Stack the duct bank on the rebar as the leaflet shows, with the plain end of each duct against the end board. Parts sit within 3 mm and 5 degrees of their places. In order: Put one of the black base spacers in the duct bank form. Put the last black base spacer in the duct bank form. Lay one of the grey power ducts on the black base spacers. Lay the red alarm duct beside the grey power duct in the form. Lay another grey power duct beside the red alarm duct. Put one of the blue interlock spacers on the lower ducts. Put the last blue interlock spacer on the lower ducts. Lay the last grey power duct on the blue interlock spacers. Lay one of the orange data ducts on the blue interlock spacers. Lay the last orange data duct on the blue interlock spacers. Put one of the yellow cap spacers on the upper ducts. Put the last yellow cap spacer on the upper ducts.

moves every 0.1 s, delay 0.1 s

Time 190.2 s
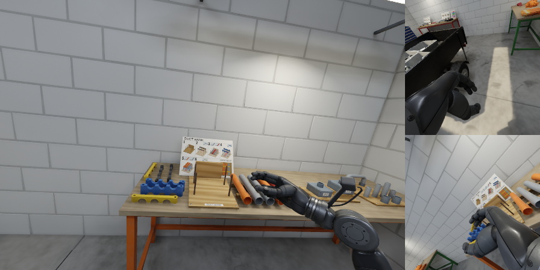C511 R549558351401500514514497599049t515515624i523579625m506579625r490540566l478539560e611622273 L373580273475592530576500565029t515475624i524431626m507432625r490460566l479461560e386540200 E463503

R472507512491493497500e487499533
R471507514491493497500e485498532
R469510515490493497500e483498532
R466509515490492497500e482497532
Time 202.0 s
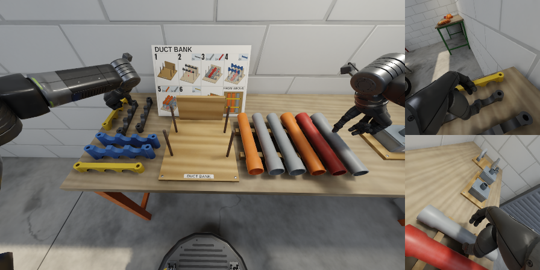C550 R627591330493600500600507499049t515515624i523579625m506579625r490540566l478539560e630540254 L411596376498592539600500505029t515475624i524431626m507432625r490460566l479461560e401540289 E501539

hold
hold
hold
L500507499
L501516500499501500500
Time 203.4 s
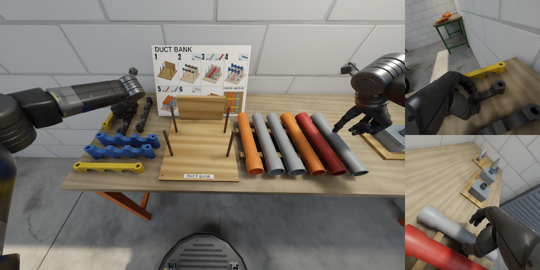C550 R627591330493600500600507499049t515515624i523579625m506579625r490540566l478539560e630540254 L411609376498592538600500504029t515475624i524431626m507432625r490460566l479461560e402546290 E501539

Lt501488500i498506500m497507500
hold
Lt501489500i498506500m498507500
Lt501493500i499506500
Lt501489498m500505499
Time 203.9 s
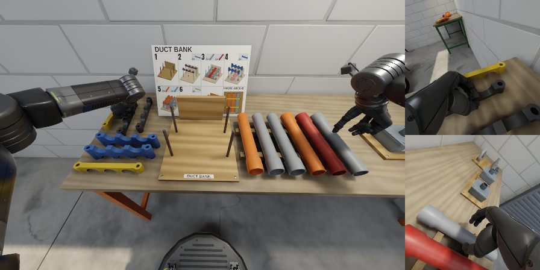C550 R627591330493600500600507499049t515515624i523579625m506579625r490540566l478539560e630540254 L411609376498592538600500505015t515467625i522436626m504437626r490460566l479461560e402546290 E501539

Lt501484496i499507499m500507498
Lt502480494i499509498m500509498
Lt501479493m501510497
Lm501511496
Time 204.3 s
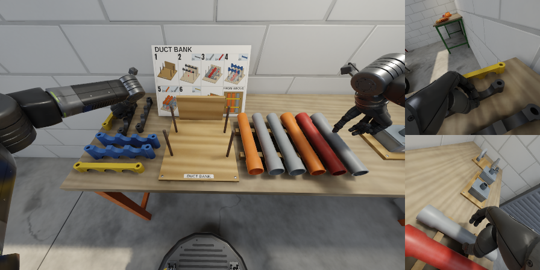C550 R627591330493600500600507499049t515515624i523579625m506579625r490540566l478539560e630540254 L411609376498592539600500505013t516465625i521437627m503437627r490460566l479461560e402546290 E501539

Lt500480493m501511495
hold
hold
L499489499
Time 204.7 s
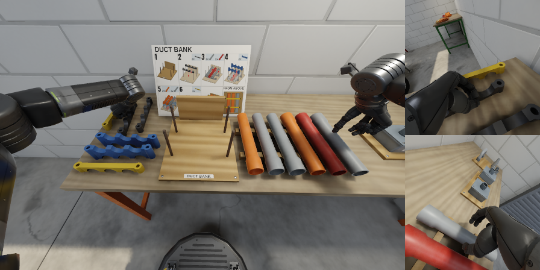C550 R627591330493600500600507499049t515515624i523579625m506579625r490540566l478539560e630540254 L411609376498592538600500504013t515465625i521437627m504438626r490460566l479461560e402546290 E501539

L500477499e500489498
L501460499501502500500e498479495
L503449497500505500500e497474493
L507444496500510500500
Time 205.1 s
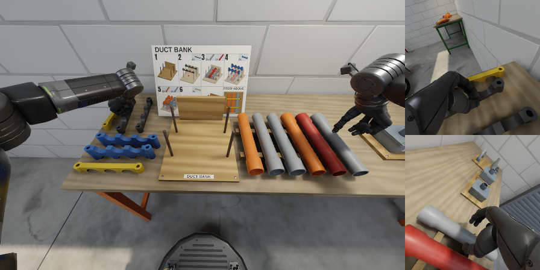C550 R627591330493600500600507499049t515515624i523579625m506579625r490540566l478539560e630540254 L412602376499592539600500504013t515465625i521437627m504438626r490460566l479461560e401542289 E501539

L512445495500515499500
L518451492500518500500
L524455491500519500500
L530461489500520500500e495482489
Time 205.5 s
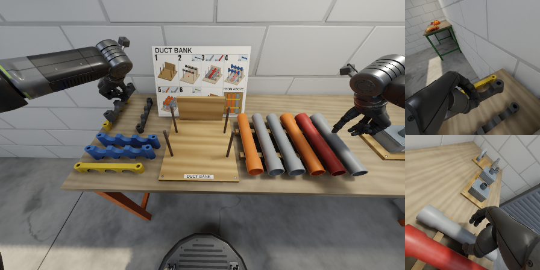C549 R627591330493600500600507499049t515515624i523579625m506579625r490540566l478539560e630540255 L416581374506592538599500486004t515460624i521439627m504441625r490460566l479461560e397533284 E501539

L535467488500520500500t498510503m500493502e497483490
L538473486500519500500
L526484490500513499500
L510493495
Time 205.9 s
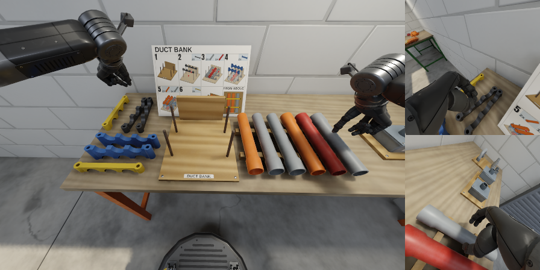C550 R627591330493600500600507499049t515515624i523579625m506579625r490540566l478539560e630540255 L430567369515592535591500459000t514458623i521445625m504441624r490460566l479461560e396526280 E501539

L500499499
L499500499500500500500t502503500i501499500m501502500
L497504499499499501500t502509500i503491501m502497501
L493510499498498501500t501513500i503486501m502492500
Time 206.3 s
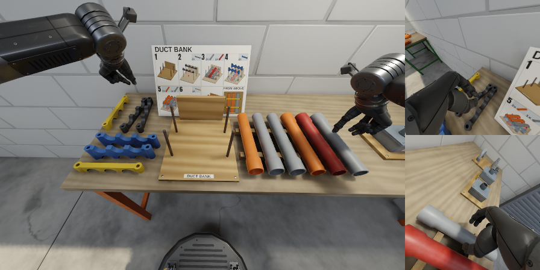C550 R627591330493600500600507499049t515515624i523579625m506579625r490540566l478539560e630540254 L433565368518592535589500455005t514462624i521446625m505439625r490460566l479461560e396526280 E501539

L489518499495495502500
L485525500491493504500i501493500
L483530500488491505500m500498500
L483532500487490505500
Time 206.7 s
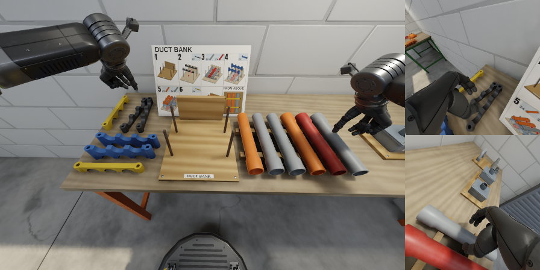C550 R627591330493600500600507499049t515515624i523579625m506579625r490540566l478539560e630540255 L429574368512596527592500462028t514474624i524432626m507431625r490460566l479461560e398529283 E501539

L482532500487489505500e518509516
L482533500487489504500e520510517
L483531500488490504500
L483529500489491503500
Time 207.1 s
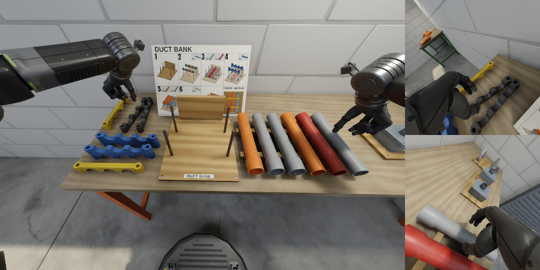C550 R627591330493600500600507499049t515515624i523579625m506579625r490540566l478539560e630540254 L421587368503599510597499476029t514475624i524431626m506431625r490460566l479461560e405533289 E501539

L486523500492493502500
L489517499495496501500
L494509498
hold
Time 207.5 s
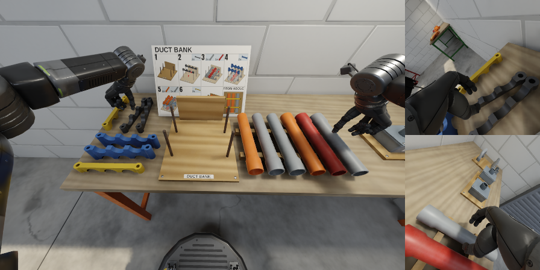C550 R627591330493600500600507499049t515515624i523579625m506579625r490540566l478539560e630540254 L417596368500600500599500484029t514475624i524431626m506431625r490460566l479461560e408537292 E501539

L499500499
hold
hold
hold
L500506498
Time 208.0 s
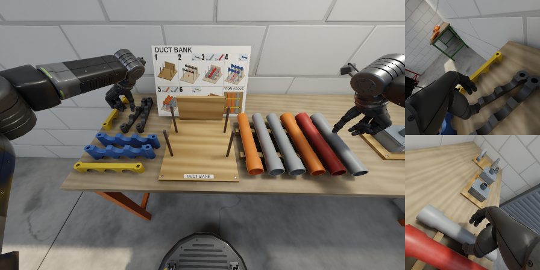C550 R627591330493600500600507499049t515515624i523579625m506579625r490540566l478539560e630540254 L416597368500600500599500484029t514475624i524431626m506431625r490460566l479461560e407538292 E501539

L500514497
L500522497
L499524498
L499521499
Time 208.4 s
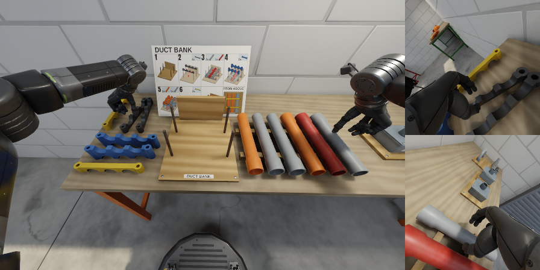C550 R627591330493600500600507499049t515515624i523579625m506579625r490540566l478539560e630540254 L417602367500600500599500483029t514475624i524431626m506431625r490460566l479461560e407541292 E501539

L499515499
L499508499
hold
hold
